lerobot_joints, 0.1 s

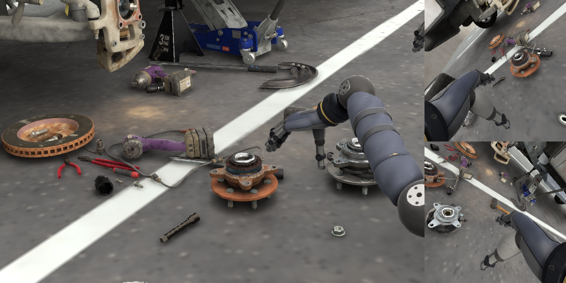R joints 99 54 -93 105 -114 70 -124, 592 -237 364, 0 0 -100, 100 0 0, 96, tips 15 -12 123, 21 106 124, 4 106 125, -13 107 122, -28 104 102. L joints 35 46 -31 106 25 -76 43, 610 312 250, 18 5 -98, -97 -17 -18, 96, tips 15 12 123, 21 -106 124, 4 -106 125, -13 -107 122, -28 -104 102. Torso joints 11. Camera -196 1280 853, 68 -60 -41, -68 -73 -5
{"right_j1.pos": 98.6, "right_j2.pos": 54.1, "right_j3.pos": -92.7, "right_j4.pos": 105.1, "right_j5.pos": -113.8, "right_j6.pos": 70.1, "right_j7.pos": -124.3, "right_grip.pos": 100, "right_thumb_x.pos": 14.9, "right_thumb_y.pos": -12.0, "right_thumb_z.pos": 123.1, "right_index_x.pos": 21.1, "right_index_y.pos": 105.6, "right_index_z.pos": 124.2, "right_middle_x.pos": 3.9, "right_middle_y.pos": 106.3, "right_middle_z.pos": 125.3, "right_ring_x.pos": -12.5, "right_ring_y.pos": 106.7, "right_ring_z.pos": 121.6, "right_little_x.pos": -28.2, "right_little_y.pos": 104.3, "right_little_z.pos": 102.2, "left_j1.pos": 35.0, "left_j2.pos": 45.7, "left_j3.pos": -30.6, "left_j4.pos": 105.8, "left_j5.pos": 24.9, "left_j6.pos": -75.6, "left_j7.pos": 42.8, "left_grip.pos": 100, "left_thumb_x.pos": 15.0, "left_thumb_y.pos": 12.0, "left_thumb_z.pos": 123.1, "left_index_x.pos": 21.1, "left_index_y.pos": -105.7, "left_index_z.pos": 124.2, "left_middle_x.pos": 4.0, "left_middle_y.pos": -106.2, "left_middle_z.pos": 125.3, "left_ring_x.pos": -12.6, "left_ring_y.pos": -106.9, "left_ring_z.pos": 121.5, "left_little_x.pos": -28.1, "left_little_y.pos": -104.4, "left_little_z.pos": 102.2, "t1.pos": 10.9}

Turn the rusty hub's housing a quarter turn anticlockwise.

{"right_j1.pos": 98.6, "right_j2.pos": 54.3, "right_j3.pos": -92.7, "right_j4.pos": 105.1, "right_j5.pos": -113.7, "right_j6.pos": 70.1, "right_j7.pos": -124.6, "right_grip.pos": 100, "right_thumb_x.pos": 14.9, "right_thumb_y.pos": -12.0, "right_thumb_z.pos": 123.1, "right_index_x.pos": 21.1, "right_index_y.pos": 105.6, "right_index_z.pos": 124.3, "right_middle_x.pos": 3.9, "right_middle_y.pos": 106.3, "right_middle_z.pos": 125.3, "right_ring_x.pos": -12.6, "right_ring_y.pos": 106.7, "right_ring_z.pos": 121.6, "right_little_x.pos": -28.2, "right_little_y.pos": 104.3, "right_little_z.pos": 102.2, "left_j1.pos": 36.8, "left_j2.pos": 38.9, "left_j3.pos": -33.3, "left_j4.pos": 95.4, "left_j5.pos": 16.6, "left_j6.pos": -69.3, "left_j7.pos": 44.3, "left_grip.pos": 100, "left_thumb_x.pos": 15.0, "left_thumb_y.pos": 12.0, "left_thumb_z.pos": 123.1, "left_index_x.pos": 21.1, "left_index_y.pos": -105.7, "left_index_z.pos": 124.2, "left_middle_x.pos": 4.0, "left_middle_y.pos": -106.2, "left_middle_z.pos": 125.3, "left_ring_x.pos": -12.6, "left_ring_y.pos": -106.9, "left_ring_z.pos": 121.5, "left_little_x.pos": -28.1, "left_little_y.pos": -104.4, "left_little_z.pos": 102.2, "t1.pos": 10.9}
